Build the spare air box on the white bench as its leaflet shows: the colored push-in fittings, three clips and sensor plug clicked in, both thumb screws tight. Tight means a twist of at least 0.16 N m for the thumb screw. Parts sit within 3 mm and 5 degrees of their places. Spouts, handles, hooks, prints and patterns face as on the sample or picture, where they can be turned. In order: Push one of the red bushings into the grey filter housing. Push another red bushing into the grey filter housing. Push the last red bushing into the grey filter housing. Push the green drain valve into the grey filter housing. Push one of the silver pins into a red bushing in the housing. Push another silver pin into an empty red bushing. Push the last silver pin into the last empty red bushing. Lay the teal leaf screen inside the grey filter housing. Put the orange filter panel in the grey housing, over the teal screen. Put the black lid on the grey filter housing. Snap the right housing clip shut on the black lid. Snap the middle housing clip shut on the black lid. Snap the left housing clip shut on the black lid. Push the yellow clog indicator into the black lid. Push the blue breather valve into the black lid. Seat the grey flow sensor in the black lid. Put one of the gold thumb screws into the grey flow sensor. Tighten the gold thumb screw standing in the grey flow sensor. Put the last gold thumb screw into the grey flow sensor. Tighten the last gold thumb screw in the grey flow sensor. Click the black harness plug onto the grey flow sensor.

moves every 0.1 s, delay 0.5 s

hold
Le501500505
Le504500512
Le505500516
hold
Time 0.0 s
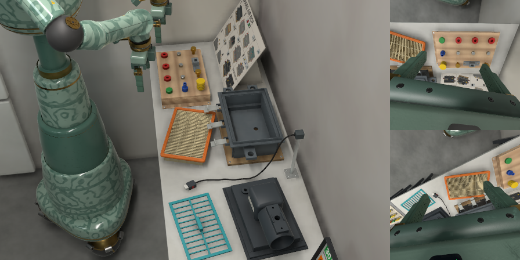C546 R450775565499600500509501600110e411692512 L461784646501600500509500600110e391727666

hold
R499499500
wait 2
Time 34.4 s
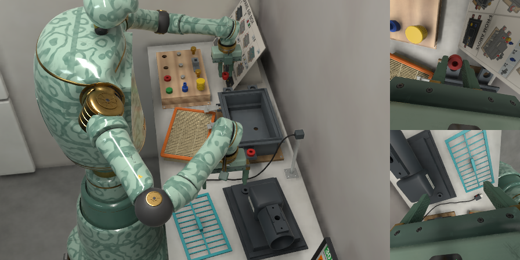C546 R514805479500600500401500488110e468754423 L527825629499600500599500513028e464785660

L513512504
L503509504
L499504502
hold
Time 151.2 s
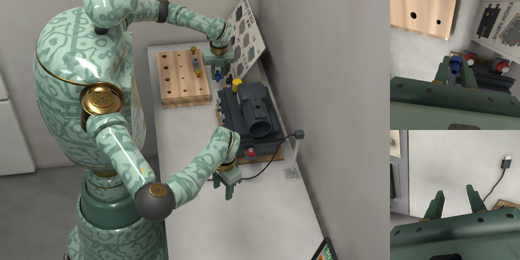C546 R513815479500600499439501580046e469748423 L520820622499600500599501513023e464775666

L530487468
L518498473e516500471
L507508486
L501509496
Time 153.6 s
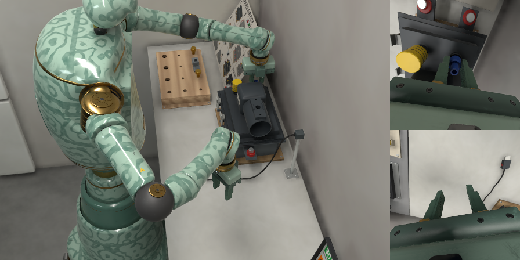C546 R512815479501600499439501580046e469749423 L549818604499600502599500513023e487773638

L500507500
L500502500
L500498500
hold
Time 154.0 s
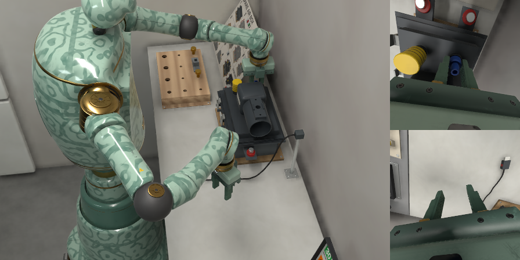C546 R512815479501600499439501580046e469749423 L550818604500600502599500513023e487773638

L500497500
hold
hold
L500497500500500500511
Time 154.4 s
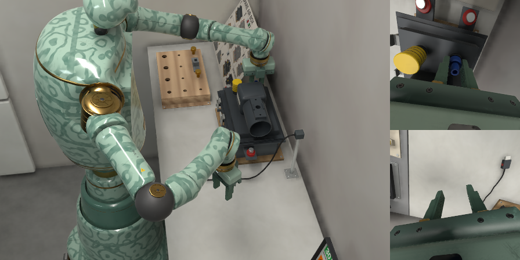C546 R513815479500600499439501580046e469749423 L550818604499600502599501513023e487773638

hold
hold
hold
hold
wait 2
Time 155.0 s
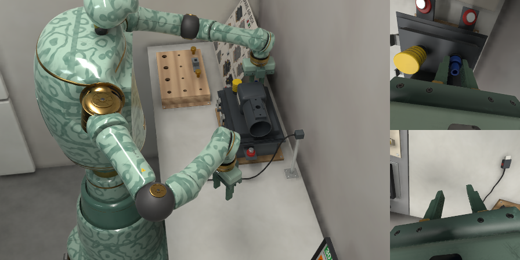C546 R513815479500600499439501580046e469748423 L550818604499600502599501513034e488772638

L500496500
L500491500
L499482500
L497475502
L492473509
L485477518500501500506
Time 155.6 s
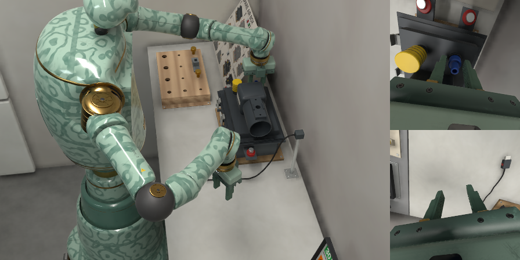C546 R513815479500600499439501580046e469749423 L550817604499600502599501513034e488772638

L477482529
L471487537500500500500
L467492541e470499541
L466497541
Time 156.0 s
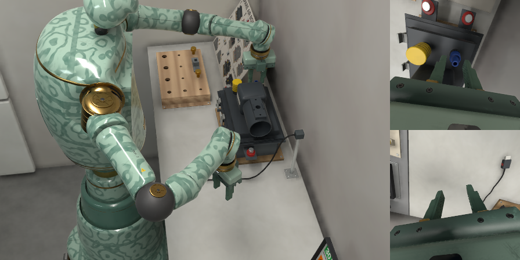C546 R513815479500600499439501580046e469749423 L548808606499600502599501513034e488768641

L467503540
L467509539
L468515539499500500500
L468520539
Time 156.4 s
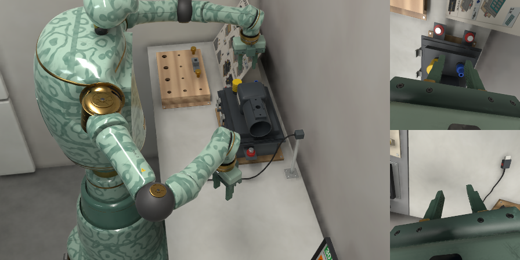C546 R513815479500600499439501580046e469748423 L537802620500600502599500513040e479765657

L469524538
L469526537
L469526537
L469525537
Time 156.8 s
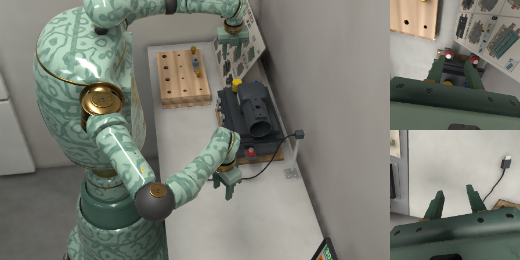C546 R513815479500600499439501580046e469748423 L524806636500600501599500513040e463766672

L469525537
L470525537
L470525537
L472525534
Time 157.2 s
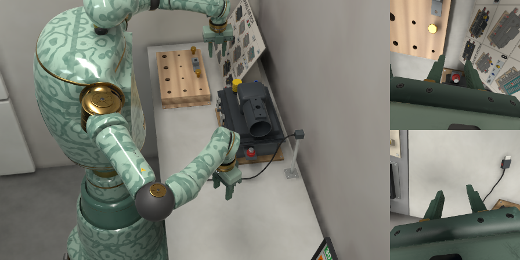C546 R513815479500600499439501580046e469748423 L511816652500600501599500512040e445767680

L480523523
L490520511
L497512503499500500500
hold
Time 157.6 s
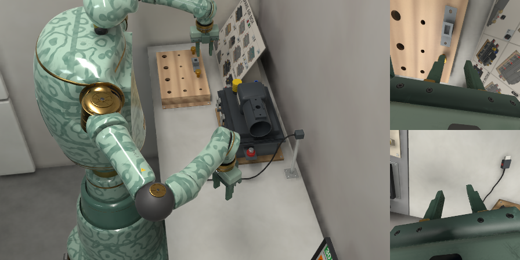C546 R513815479500600499439501580046e469748423 L499827667500600501599500512040e430760686

hold
hold
L499504500
L499509500
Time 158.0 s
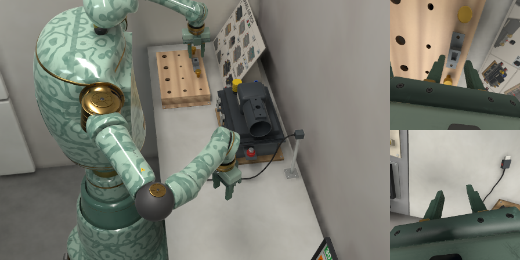C546 R513815479500600499439501580046e469748423 L494835674500600500599500512040e426757687

L499515500
L499517501
L498515501e499512497
L499511500
L499506500
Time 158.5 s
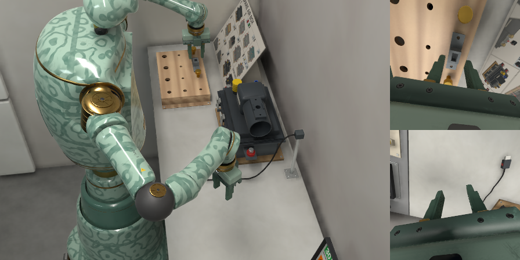C546 R513815479500600499439501580046e469748423 L494836674500600500599500512040e427758687

hold
hold
L499500500500500500460
hold
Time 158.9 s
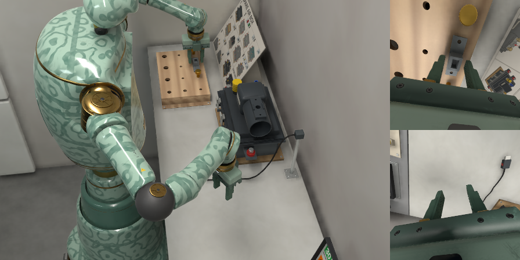C546 R513815479500600499439501580046e469748423 L493843674500600500599500512040e427763686

hold
hold
L500499500
hold
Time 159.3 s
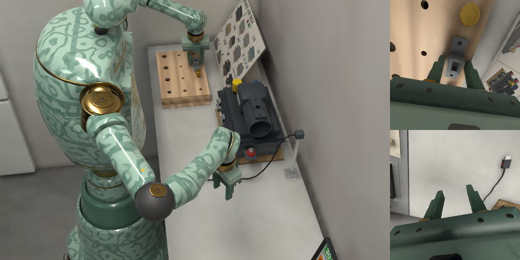C546 R513815479500600499439501580046e469748423 L493844674500600500599500512040e427763686

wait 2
L500496500
L500492500
L500484500
L500477499
L501470497
L503467493
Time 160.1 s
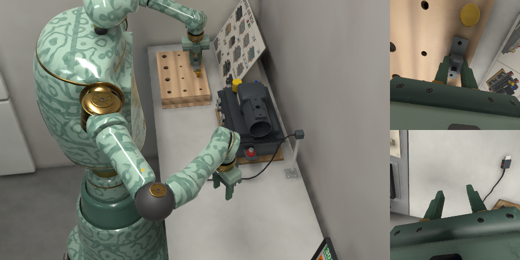C546 R513815479500600499439501580046e469748423 L493843674500600500599500512023e427763686

L507468485
L511470477
L516472467
L519472460
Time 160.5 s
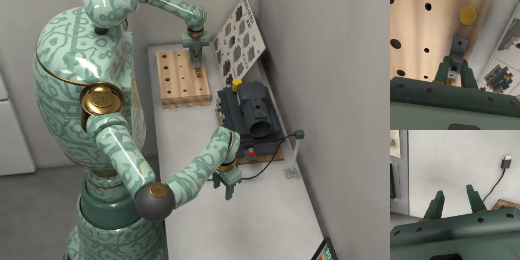C546 R513815479500600499439501580046e469748423 L493834674500600500599500512023e426757687

L521473455
L521473455
L521473455
L521474455
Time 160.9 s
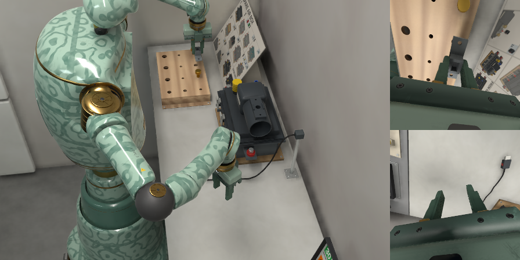C546 R513815479500600499439501580046e469748423 L498822665500600500599500512023e429758687

L521474455
L521473455
L521473455
L521473456
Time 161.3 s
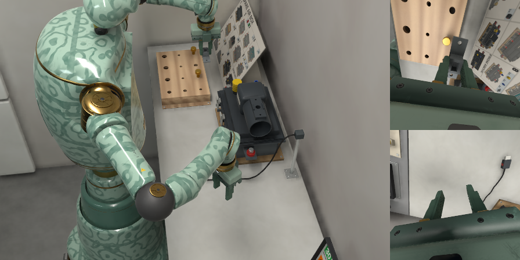C546 R513815479500600499439501580046e469748423 L505812648500600500599500512023e444765681

L521473455
L520474455e540485469
L520477454
L521480454
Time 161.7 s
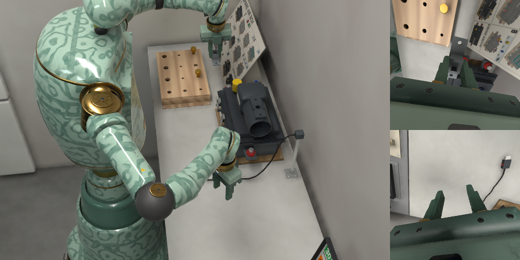C546 R513815479500600499439501580046e469748423 L515799627500600501599500512023e463763673

L522483453500500499500
L522486451
L522490451
L523493450
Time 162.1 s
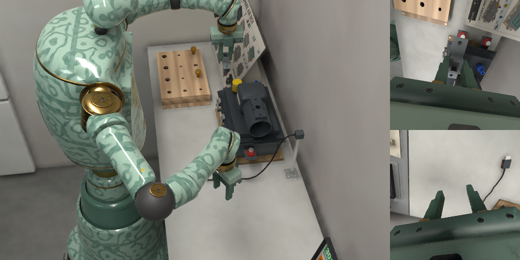C546 R513815479500600499439501580046e469749423 L523790611499600501599500512023e480756660

L523496450
L523498450
L522499450
L521500453500500499500
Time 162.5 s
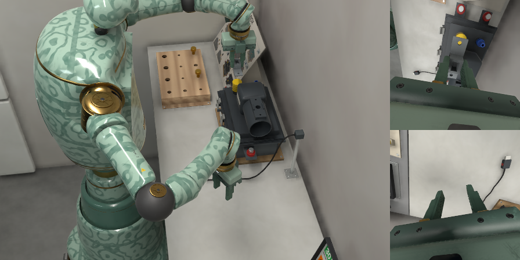C546 R513815479500600499439501580046e469749423 L532783591500600501599500512023e492749643

L515507467
L508513484
L503511497
hold
